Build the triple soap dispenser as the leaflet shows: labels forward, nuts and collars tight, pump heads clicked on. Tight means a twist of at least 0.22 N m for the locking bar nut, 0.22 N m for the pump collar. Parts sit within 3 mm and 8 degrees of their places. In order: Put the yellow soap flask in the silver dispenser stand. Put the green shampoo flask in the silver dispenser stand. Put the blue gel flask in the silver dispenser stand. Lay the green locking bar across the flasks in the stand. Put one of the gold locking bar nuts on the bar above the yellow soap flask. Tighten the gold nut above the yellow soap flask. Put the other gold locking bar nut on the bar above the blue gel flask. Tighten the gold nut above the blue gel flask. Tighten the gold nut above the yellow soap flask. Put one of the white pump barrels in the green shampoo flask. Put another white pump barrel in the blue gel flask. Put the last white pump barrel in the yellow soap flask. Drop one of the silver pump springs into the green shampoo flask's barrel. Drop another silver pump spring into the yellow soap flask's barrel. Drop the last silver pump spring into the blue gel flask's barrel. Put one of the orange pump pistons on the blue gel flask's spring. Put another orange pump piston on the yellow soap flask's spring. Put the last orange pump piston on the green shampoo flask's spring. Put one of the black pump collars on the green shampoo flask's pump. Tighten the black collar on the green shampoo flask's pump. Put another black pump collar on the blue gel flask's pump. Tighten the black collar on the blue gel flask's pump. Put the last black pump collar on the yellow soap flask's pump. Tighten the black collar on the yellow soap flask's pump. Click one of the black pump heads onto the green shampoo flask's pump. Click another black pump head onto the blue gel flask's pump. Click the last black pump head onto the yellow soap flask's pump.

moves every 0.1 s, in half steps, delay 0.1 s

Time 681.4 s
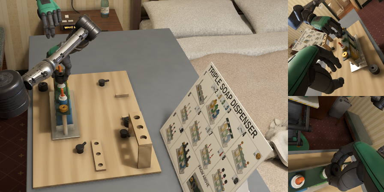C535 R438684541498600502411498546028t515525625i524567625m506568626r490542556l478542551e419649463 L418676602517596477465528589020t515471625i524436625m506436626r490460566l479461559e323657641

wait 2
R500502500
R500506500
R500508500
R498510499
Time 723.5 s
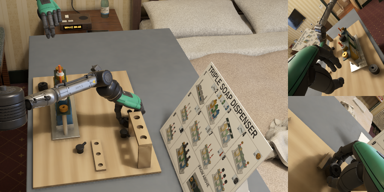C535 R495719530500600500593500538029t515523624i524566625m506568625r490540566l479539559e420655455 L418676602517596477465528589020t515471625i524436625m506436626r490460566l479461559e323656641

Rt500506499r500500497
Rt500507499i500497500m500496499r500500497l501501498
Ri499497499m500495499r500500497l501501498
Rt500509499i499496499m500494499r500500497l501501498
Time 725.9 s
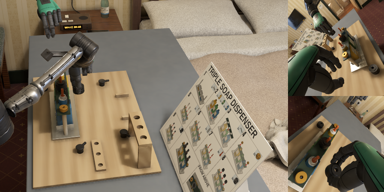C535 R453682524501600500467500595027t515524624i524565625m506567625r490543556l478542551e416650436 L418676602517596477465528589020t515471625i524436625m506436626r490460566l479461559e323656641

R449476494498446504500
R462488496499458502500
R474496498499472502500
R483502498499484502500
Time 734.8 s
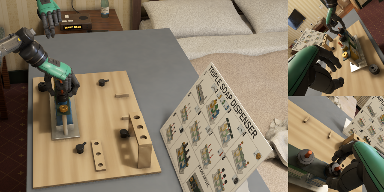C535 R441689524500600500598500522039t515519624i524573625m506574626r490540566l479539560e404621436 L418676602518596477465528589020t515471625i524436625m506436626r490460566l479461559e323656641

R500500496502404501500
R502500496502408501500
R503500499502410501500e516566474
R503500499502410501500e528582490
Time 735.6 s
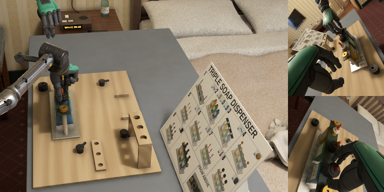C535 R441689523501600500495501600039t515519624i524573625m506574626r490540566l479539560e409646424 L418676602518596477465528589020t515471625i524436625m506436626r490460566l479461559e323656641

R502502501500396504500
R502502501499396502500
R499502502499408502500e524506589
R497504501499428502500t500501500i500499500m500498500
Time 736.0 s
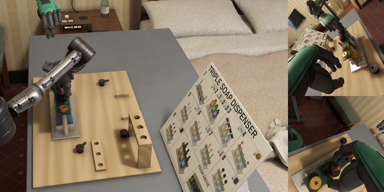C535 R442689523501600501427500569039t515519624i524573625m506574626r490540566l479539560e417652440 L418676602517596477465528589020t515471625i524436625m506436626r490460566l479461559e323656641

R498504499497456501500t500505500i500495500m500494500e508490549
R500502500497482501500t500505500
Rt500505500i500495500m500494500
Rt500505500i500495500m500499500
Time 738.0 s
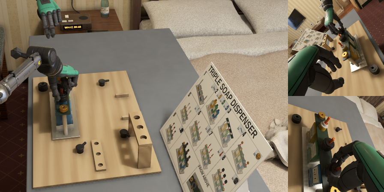C535 R441690523499600500545500589027t515525624i524567625m506568625r490541557l478541551e406639421 L418676602517596477465528589020t515471625i524436625m506436626r490460566l479461559e323656641

R499500502498596499500r499501499
R500500500498600499500e503442560
R502500501498604499500
R502500501498606499500
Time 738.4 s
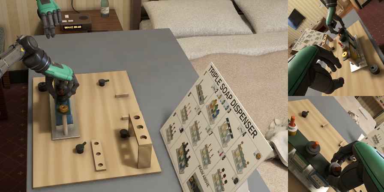C535 R441690524499600501592500538027t515525624i524566625m506568625r490542556l478542551e405628428 L418676602517596477465528589020t515471625i524436625m506436626r490460566l479461559e323656641

R501500503498606499500e511460605
R499500502496606500500
R500500500496606500500
R500500500497606501500e508498598
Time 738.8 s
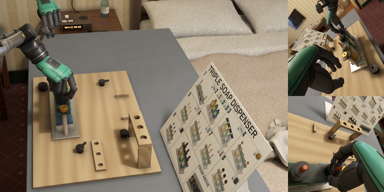C535 R442690524500600501593501463027t515525624i524566625m506568625r490542556l478542551e407620448 L418676602518596477465528589020t515471625i524436625m506436626r490460566l479461559e323656641

R500500500497604501500
R500500500497604501500e505516581
R500500500499606502500
R500500500499606502500e503522560
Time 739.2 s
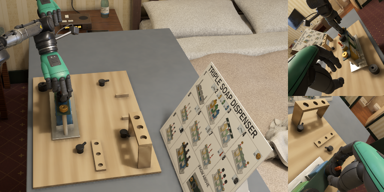C535 R442690524500600500542500409027t515525624i524567625m506568625r490542556l478542551e408622466 L418676602517596477465528589020t515471625i524436625m506436626r490460566l479461559e323656641

R501500498499598502500e497512555
R498500499498580499500
R498500499500558500500e495504527
R500500500500530500500t502514497m500492498r500501500
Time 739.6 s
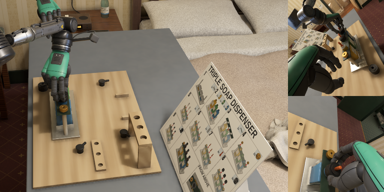C535 R442690523500600499477499403027t515525624i524567625m506568625r490542556l478542551e409625477 L418676602518596477465528589020t515471625i524436625m506436626r490460566l479461559e323656641

Rt501512497m500493498
Rt501510498i499495499m500494498
hold
Rt501507499i500497499m500496499
Rt500502500i500499500m500499500
Rt500499500i500501500m500501500
Ri500501500m500501500
Rt500498500i500502500m500502500
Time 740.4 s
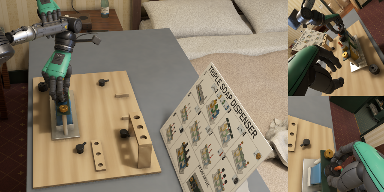C535 R442690523500600499470499405030t515524624i524568625m506569626r490543556l478542551e408625479 L418676602518596477465528589020t515471625i524436625m506436626r490460566l479461559e323657641

Rt500498500i500502500m500503500
Rt500496500i500504500m500504500
Rt500498500
hold
Ri500501500r500498503l501498502
R500498500500494500500i500501500r500499503l500498505
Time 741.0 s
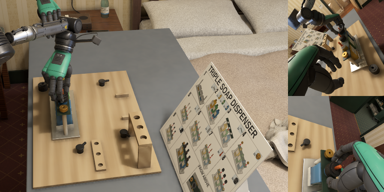C535 R442690523500600500470500405038t515520624i524572625m506574626r490543556l478542551e408625479 L418676602517596477465528589020t515471625i524436625m506436626r490460566l479461559e323657641

R500496500500472500500r500498507l500499504
R498494499500448500500r500499505l500499502
R497494501500422500500t500499500r500500504l500500502e486466475
R497496501500404500500r500500502
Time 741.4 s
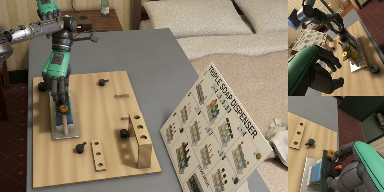C535 R442690523500600500489500401038t515520624i524573625m506574626r490541563l478540555e407623477 L418676602517596477465528589020t515471625i524436625m506436626r490460566l479461559e323657641

R497496501500396500500r500500502l501500502e485462447
R497498501502396501500l501500502
R497498501500398500500r500500501
R498498499501398498500l500500502e491486417
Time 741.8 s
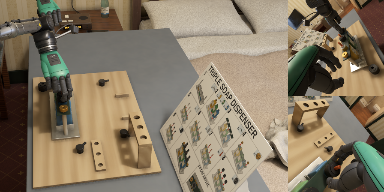C535 R442689524499600500559500419039t515520624i524573625m506574626r490541565l479539558e404616467 L418676602517596477465528589020t515471625i524436625m506436626r490460566l479461559e323656641

R498500499501396498500
R496500498500396500500e493508400
R496500498502398501500
R499500497502398501500e494534398
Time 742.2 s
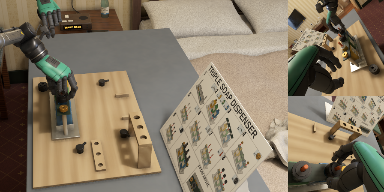C535 R441689524500600500598500482039t515520624i524573625m506574626r490541566l478539560e403615448 L418676602518596477465528589020t515471625i524436625m506436626r490460566l479461559e323656641

R499500497502398501500
R499500497502398501500
R502500496502404501500e498556434
R504500497502408501500
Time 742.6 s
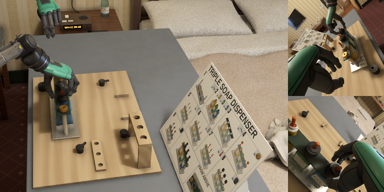C535 R440689524500600500584500555039t515520624i524573625m506574626r490541566l478539560e403625428 L418676602518596477465528589020t515471625i524436625m506436626r490460566l479461559e323656641

R503500499502410501500e516570468
R503500499502410501500e529586483
R503502495501408503500
R503502495500402504500
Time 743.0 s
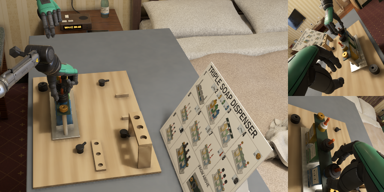C535 R441689524501600500531500595039t515520624i524573625m506574626r490541566l478539560e406638422 L418676602518596477465528589020t515471625i524436625m506436626r490460566l479461559e323656641

R501500498500396504500
R500500500501394503500
R500502500501396503500e540524584
R500502500500396504500
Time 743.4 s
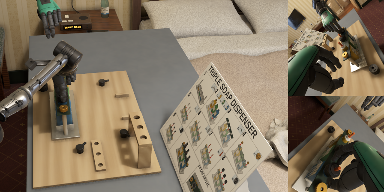C535 R441689523501600500459501591039t515520624i524573625m506574626r490541566l478539560e413649430 L418676602518596477465528589020t515471625i524436625m506436626r490460566l479461559e323656641

R499504502498408504500e527506592
R499506502499426502500t500501500i500499500m501499500
R500504500499452502500t500505500i500495500m501494500
hold
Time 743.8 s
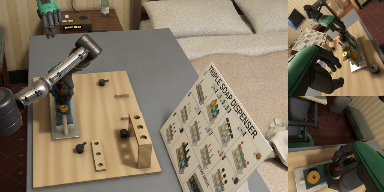C535 R442690523500600501412500547039t515520624i524573625m506574626r490541566l478539560e419651447 L418676602517596477465528589020t515471625i524436625m506436626r490460566l479461559e323656641

R498500499497496501500t500505500i500495500m500494500
Rt500499500i500495500m500499499
Ri500494500
Rt501505499i499498499m499496499
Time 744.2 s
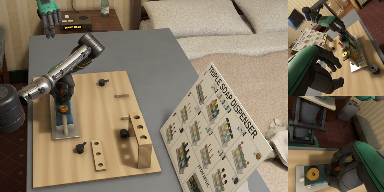C535 R442691523500600500408500539031t515523625i524568626m507569626r490541566l478539560e419652450 L418676602518596477465528589020t515471625i524436625m506436626r490460566l479461559e323656641

Rt501513498i499498499m499494499r500500498l501500498
Rt501512498r500500497
R500500500500514500500t501511498i499496499m500494498l501500497
R500500500500536500500t502511498r500500497
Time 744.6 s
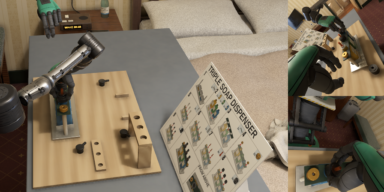C535 R442691523500600500408500540028t514524624i524567625m506568626r490541563l479539558e419651450 L418676602517596477465528589020t515471625i524436625m506436626r490460566l479461559e323656641

R498500499500564500500i499495499m500493498r500500497l501500498e487494437
R498500499500588500500t501513497l500500498
R498500499500600500500i499494499m500492498r500500497l500500498e470486410
R498500499502604501500t501515496i499494498m500492497l500500498
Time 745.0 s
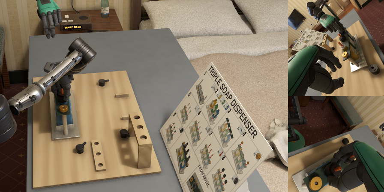C535 R441691523500600499439501580028t515525624i523567625m506568626r490540561l479540555e417651439 L418676602517596477465528589020t515471625i524436625m506436626r490460566l479461559e323656641

R498500499503606499500t502515496i499493498m500491497r500501497l500501498
R498500499501606498500l500501498e460460441
R497500501500602500500r500501498l500501498
R497500501500596500500
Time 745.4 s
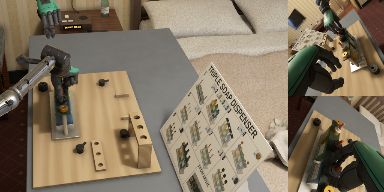C535 R441691523500600499511501599027t514525624i524567625m506568625r490541557l478541552e409645423 L418676602517596477465528589020t515471625i524436625m506436626r490460566l479461559e323656641

R497500501501592498500
R499500502501592498500r499501499l500501499e487444516
R499500502500596500500
R499500502498600499500
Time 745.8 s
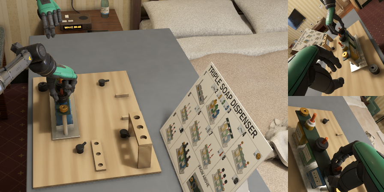C535 R441691524499600501571500570027t514525624i524567625m506568625r490542556l478541551e405635422 L418676602517596477465528589020t515471625i524436625m506436626r490460566l479461559e323656641

R499500502498604499500
R499500502498606499500e513452592
R499500502497606501500
R499500502497604501500e510470607
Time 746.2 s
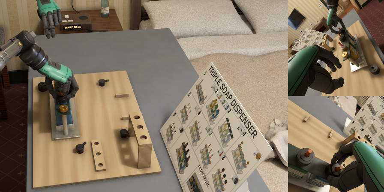C535 R441691524500600501600500503027t514525624i524567625m506568625r490542556l478542551e407625436 L418676602517596477465528589020t515471625i524436625m506436626r490460566l479461559e323656641

R499500502497604501500
R499500502497606501500
R499500502497606501500e508508594
R499500502497604501500
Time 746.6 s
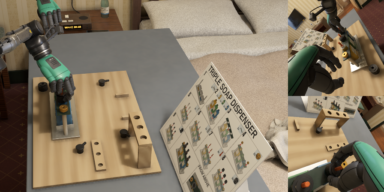C535 R442691524500600501574501433027t514525624i524567625m506568625r490542556l478542551e409622457 L418676602517596477465528589020t515471625i524436625m506436626r490460566l479461559e323656641

R500500500497604501500e503516578
R500500500497606501500e495510571
R498500499499600502500e497512559
R497500501500582500500e495508540
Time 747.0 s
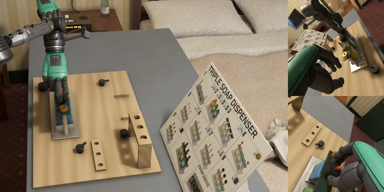C535 R442691523500600500506500400027t515525624i524567625m506568625r490542556l478542551e409624473 L418676602518596477465528589020t515471625i524436625m506436626r490460566l479461559e323656641

R500500500500560500500m499490496r500501500e492500529
R500498500500534500500
Rt501512498i499495499m500491497
Rt501512497
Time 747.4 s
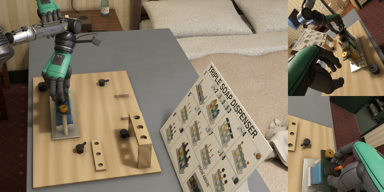C535 R442691523500600499469499405027t515525624i524567625m506568625r490543556l478542551e408625479 L418676602517596477465528589020t515471625i524436625m506436626r490460566l479461559e323656641

Rt500510498i500496499m500493497
Rt500508498i500497499m500494498
Rt500502500i500499500m500498500
Rt500499500i499500500m500501500
Rt500499500i499501500m500501500
Rt500498500i500502500m500502500
Rt500498500i500503500m500502500
Rt500496500i500504500m500504500
Rt500497500
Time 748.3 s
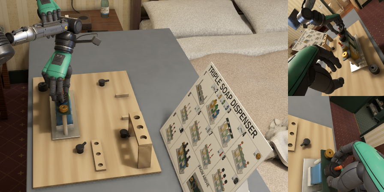C535 R442691523500600500470500405033t515522624i524570626m506571626r490543556l478542551e408625479 L418676602517596477465528589020t515471625i524436625m506436626r490460566l479461559e323656641

hold
Ri500501500r500498504l501498504
R500500500500494500500r500499504l500499503
R500498500500474500500r500498507l501498506
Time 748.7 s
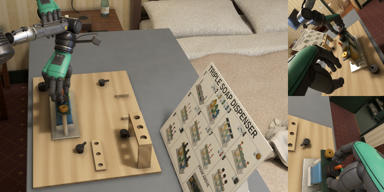C535 R442691523500600500470500405039t515519624i523573626m506574626r490541558l478540553e408625479 L418676602517596477465528589020t515471625i524436625m506436626r490460566l479461559e323656641

R499494502500450500500l500499503
R497492501500424500500r500499505l500500503e485466477
R497494501502406501500r500500502l500500502e483460462
R498496499500398500500t500501500r500500502
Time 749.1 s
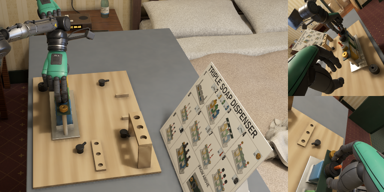C535 R442690524499600500513500401040t515519624i523573626m506574626r490540565l478540557e406621476 L418676602517596477465528589020t515471625i524436625m506436626r490460566l479461559e323656641

R498500499501396498500
R497500501501396498500l501500501e504494419
R497498501500396500500
R498498499502398501500
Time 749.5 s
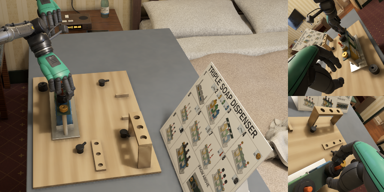C535 R442690524500600500578500438039t515520624i523573626m506574626r490540566l479539559e405616463 L418676602517596477465528589020t515471625i524436625m506436626r490460566l479461559e323656641

R498498499502398501500e495512401
R498500499503398499500
R499500497501396498500e491534399
R499500497500396500500
